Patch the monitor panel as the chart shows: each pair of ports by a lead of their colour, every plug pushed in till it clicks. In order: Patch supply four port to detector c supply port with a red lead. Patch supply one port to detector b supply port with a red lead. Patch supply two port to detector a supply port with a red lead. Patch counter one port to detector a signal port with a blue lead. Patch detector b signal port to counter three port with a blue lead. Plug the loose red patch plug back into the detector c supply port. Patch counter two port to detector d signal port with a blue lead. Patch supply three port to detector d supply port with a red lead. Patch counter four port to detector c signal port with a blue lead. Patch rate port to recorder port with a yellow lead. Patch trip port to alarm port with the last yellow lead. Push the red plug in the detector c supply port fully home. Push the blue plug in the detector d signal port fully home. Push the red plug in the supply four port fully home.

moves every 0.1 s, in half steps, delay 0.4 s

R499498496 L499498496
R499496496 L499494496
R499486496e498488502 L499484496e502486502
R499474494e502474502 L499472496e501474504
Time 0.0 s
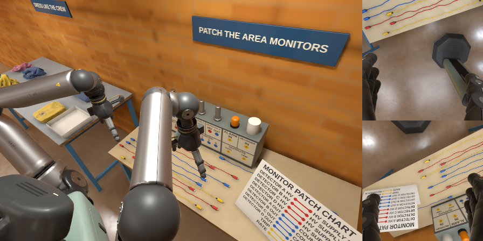C542 R498645356500600499447501585126t500425645i523574647m500574647r477574647e483581282 L412649406500600500553500415126t500576645i523426647m500426647r477426647e350578361

R499462494e501464504 L499462496e501464504
R499452496e491460506 L499452496e504456499
R497444496e483456509 L499444496e508452497
R497452496e491460508 L497450496e504456499
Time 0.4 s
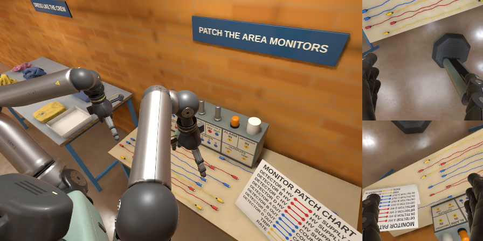C542 R498643356500600499447501585126t500425645i523574647m500574647r477574647e482580282 L412647406500600500553500415126t500576645i523426647m500426647r477426647e350577361

R499452496e495460505 L499452496e504456501
R499460496e501462504 L499460496e501460504
R499456496e496460503 L499456496e502458502
R499460496e498460502 L499458496e501458504
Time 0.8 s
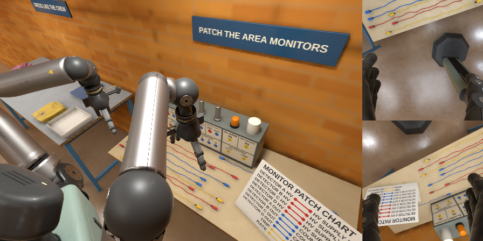C542 R498632356500600499447501585126t500425645i523574647m500574647r477574647e481571282 L412636406500600500553500415126t500576645i523426647m500426647r477426647e350568361

R499456496e497460505 L499456496e503458504
R499458494e499462504 L499458496e503460504
R497456496e497460505 L499456496e502458502
R497460496e501460504 L499458496e503458504
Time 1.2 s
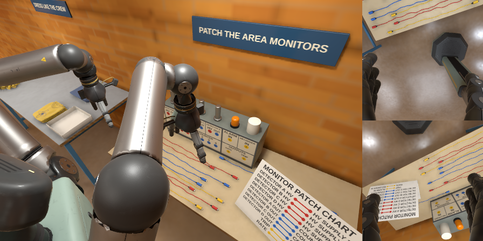C542 R498623356500600499447501585126t500425645i523574647m500574647r477574647e481562282 L412627406500600500553500415126t500576645i523426647m500426647r477426647e350559360

R499458496e501460504 L499456496e503458504
R499458494e502460502 L499458496e501460506
R499466494e508462501 L499464496e497462509
R499478496e510472500 L499476496e497472509
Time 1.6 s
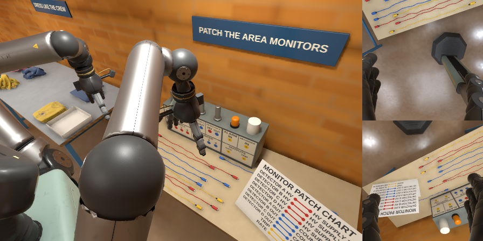C542 R498614356500600499447501585126t500425645i523574647m500574647r477574647e481553282 L412618406500600500553500415126t500576645i523426647m500426647r477426647e350549360

R499490496e505490503 L499490496
hold
hold
hold
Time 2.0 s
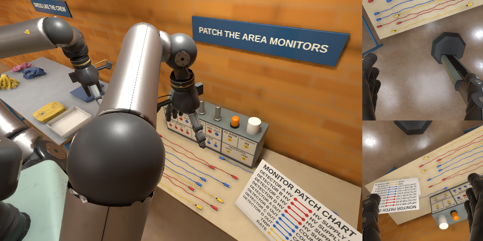C542 R498606356500600499447501585126t500425645i523574647m500574647r477574647e482544282 L412610406500600500553500415126t500576645i523426647m500426647r477426647e350540361

hold
B500501501
B503505509
B508514524
B513524540
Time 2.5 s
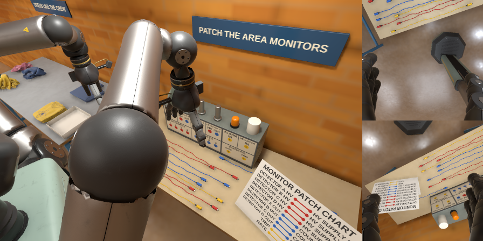C542 R498606356500600499447501585126t500425645i523574647m500574647r477574647e483542282 L412610406500600500553500415126t500576645i523426647m500426647r477426647e350539362

B516532554
B519538563
B520541567
B520540566
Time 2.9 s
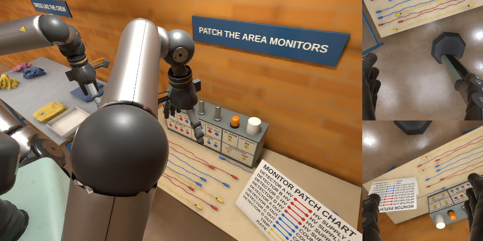C542 R496605360500600500444500583126t500425645i523574647m500574647r477574647e482542288 L408609407499600500555501417126t500576645i523426647m500426647r477426647e347539363

B518536561
B515529550
B511522537
B506512521
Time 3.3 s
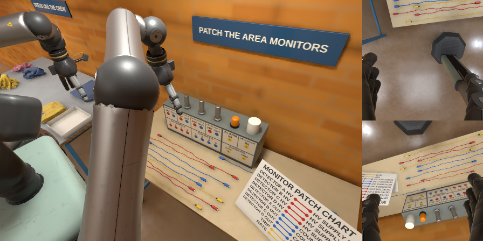C542 R479606390500600499432501573126t500425645i523574647m500574647r477574647e476542318 L386610422499600500568500426126t500576645i523426647m500426647r477426647e329539367

hold
hold
hold
hold
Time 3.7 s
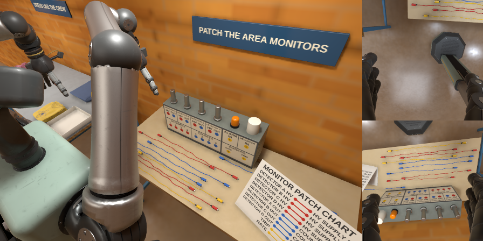C542 R453605418501600499420501560126t500425645i523574647m500574647r477574647e468542342 L355610433500600500580500440126t500576645i523426647m500426647r477426647e313539368

hold
hold
hold
hold
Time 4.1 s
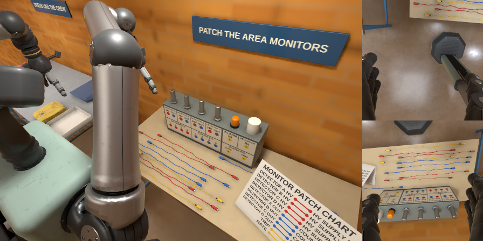C542 R453605418500600500419500559126t500425645i523574647m500574647r477574647e467542343 L355609432499600500580500441126t500576645i523426647m500426647r477426647e313539368

hold
hold
R501500494 L501498496i500495498r500495498
Li500487494r500487494
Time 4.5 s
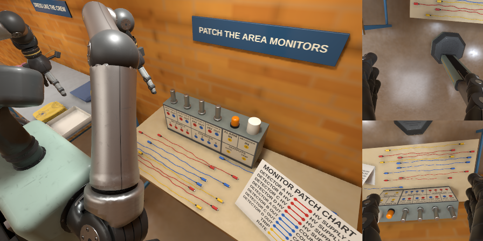C542 R452606419501600499419501559126t500425645i523574647m500574647r477574647e466542344 L354610433500600499581500441126t500576645i523426647m500426647r477426647e313539368

Li500477487r500477487
hold
Li500484489r500484489
Li500491493r500491493
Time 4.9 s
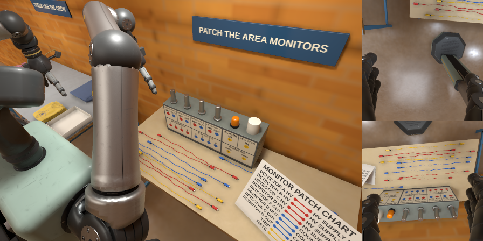C542 R453605418500600500419501559126t500425645i523574647m500574647r477574647e466542344 L355610432500600500580500441126t500576645i523425646m500426647r477425646e313539368

hold
hold
hold
Ri500505498r500505498
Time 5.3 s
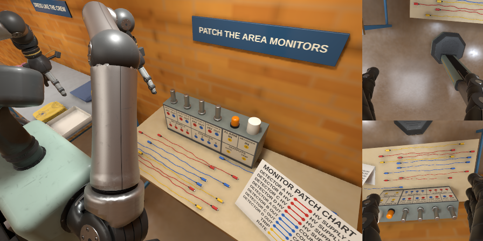C542 R452606419501600499419501559126t500425645i523574647m500574647r477574647e466542344 L354610433500600500580500441126t500576645i523403634m500426647r477402634e313539368

Ri500514493r500514493
Ri500523487r500523487
hold
Ri500513491r500513491
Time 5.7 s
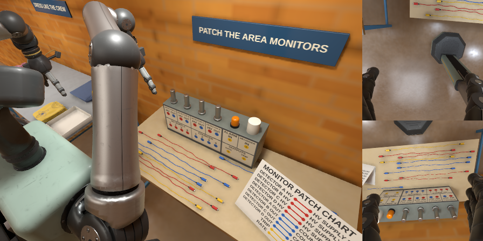C542 R452606418500600499419501559126t500425645i523574647m500574647r477574647e466542344 L354610433500600500580500441126t500576645i523398629m500426647r477398629e313539368

Ri500509493r500509493
hold
hold
Ri500501499r500501499
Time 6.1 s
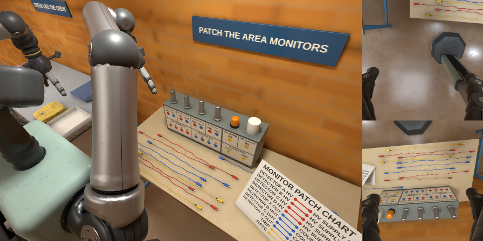C542 R452606419501600499419501559126t500425645i523593636m500574647r477594636e466542344 L354610433500600500580500441126t500576645i523398629m500426647r477398629e313539368

L499498496
L498500498500496498500
L496504501500492498500
Ri500502498r500502498 L492506503501486496500
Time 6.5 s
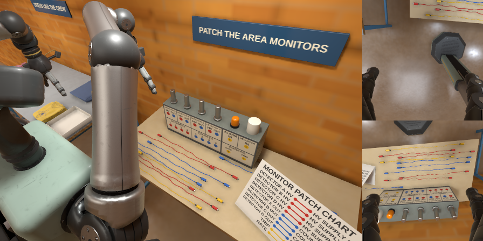C542 R452606418501600499419501559126t500424645i523603629m500574647r477603629e466542344 L354610433500600500580500441126t500576645i523398629m500426647r477398629e313539368

L491510506501482496500
R499498496 L489514508499480494500
L486516513499476492500
L484520515499470492500
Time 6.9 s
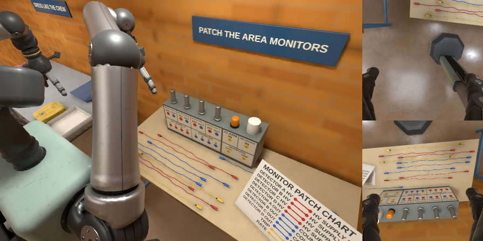C542 R452606418501600499419501559126t500424645i523601631m500574647r477601631e466542344 L354611433501600499583499444126t500576645i523398629m500426647r477398629e312539369

L484524515499466492500
L482530515497462492500
L483534517496458490500
L483540519494456489500
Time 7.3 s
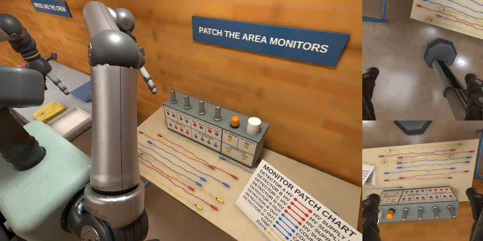C542 R452605419501600499419501559126t500424645i523601631m500574647r477601631e466542344 L351614436506600500591494459126t500576645i523398629m500426647r477398629e307543371

L483546521492452489500
L485552521490450490500
L490558522488448490500
L492564522486444490500
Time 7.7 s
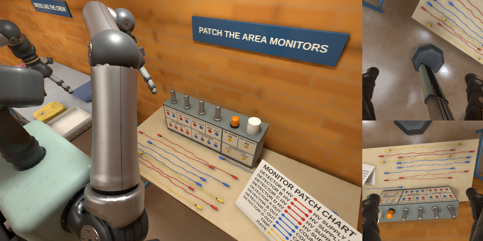C542 R452605419500600499419501559126t500424645i523601631m500574647r477601631e466542344 L347621441514599500598487488126t500576645i523398629m500426647r477398629e301550374

L495568519484444493500
L501574518483442493500
L509582517479440494500e481568542
L515584516477440496500e484574545
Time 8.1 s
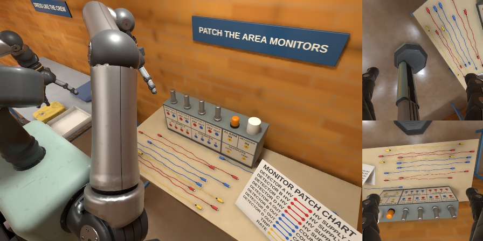C542 R452605419501600499419501559126t500424645i523601631m500574647r477601631e466542344 L344634446522597498594479528126t500576645i523398629m500426647r477398629e294561380

L520588513475440498500e492572548
L526592510474440501500e498572549
L534596506474440502500e505574550
L541594503474442504500e511572551
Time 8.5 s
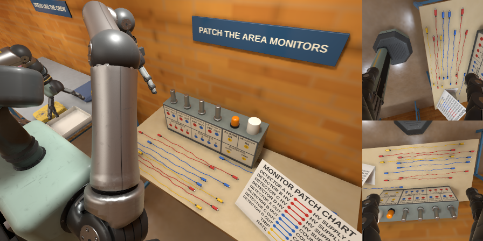C542 R452605418501600499419501559126t500424645i523601631m500574647r477601631e466542344 L345651451529595494571482568126t500576645i523398629m500426647r477398629e290574387

L548596498473440507500e519570553
L554594495471442509500e524570555
L557594492472444513500e533572559
L559588492474446517500
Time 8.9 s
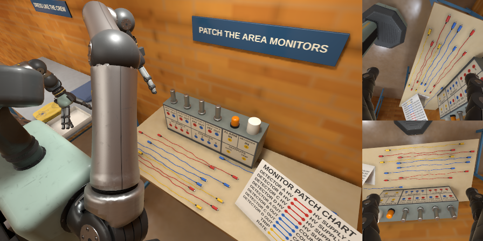C542 R452605419501600499419501559126t500424645i523601631m500574647r477601631e466542344 L351672454533594489534499594126t500576645i523398629m500426647r477398629e289589397

L563586487477446518500
L566584482479446522500
L566578480482448523500e556548553
L562570481486452525500e562534552
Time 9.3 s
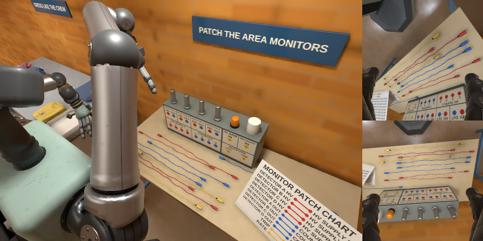C542 R452605419501600499419501559126t500424645i523601631m500574647r477601631e466542344 L363693453531593483491521597126t500576645i523398629m500426647r477398629e294605409

L562566485490452526500e568534551
L560564481495452527500e571536546
L556556484499454527500e572530542
L551550489502456526500e574520540
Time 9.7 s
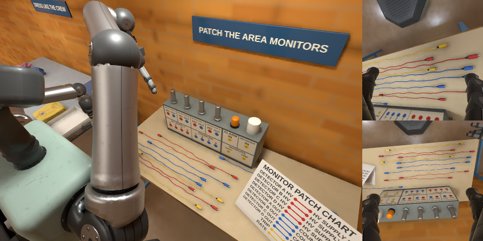C542 R452605419501600499419501559126t500424645i523601631m500574647r477601631e466542344 L377711450523595479451530582126t500576645i523398629m500426647r477398629e305616420

L547544492508458525500e576510538
L542536497512458524500e577508533
L539532501516460524500e580506531
L536528506520462521500e580502527
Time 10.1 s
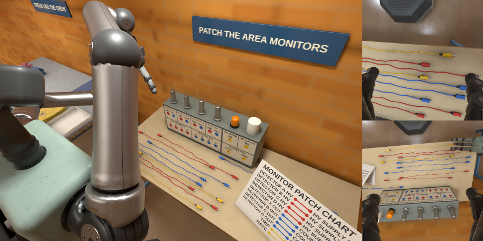C542 R452605419501600499419501559126t500424645i523601631m500574647r477601631e466542344 L389725447511598481421520558126t500576645i523398629m500426647r477398629e320623430

L533522513523462518500e579496523
L529516517525464514500e574496518
L528508521526466512500e571494514
L525504524528468509500e571488512
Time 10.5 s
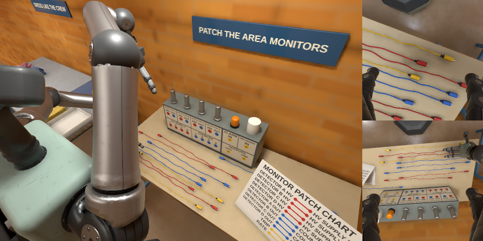C542 R452605419501600499419501559126t500424645i523601631m500574647r477601631e466542344 L398733448497600492405500532126t500576645i523398629m500426647r477398629e336625438

L523500528530472507500e565484509
L522496531531474503500e562486505
L522490531531476501500e560482504
L522488533530478499500e557482502
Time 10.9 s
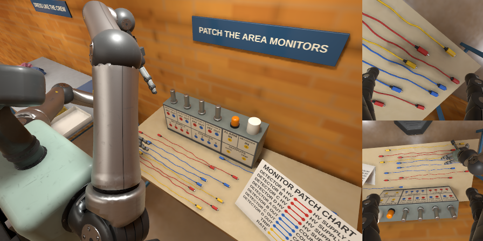C542 R452605419501600499419501559126t500424645i523601630m500574647r477601630e466542344 L404737453487599508401487504126t500576645i523398629m500426647r477398629e352624442

L520486533528480497500e551484499
L518484531526482498500e544486498
L517480529526484496500e544486496
L517482527524488496500e538486497
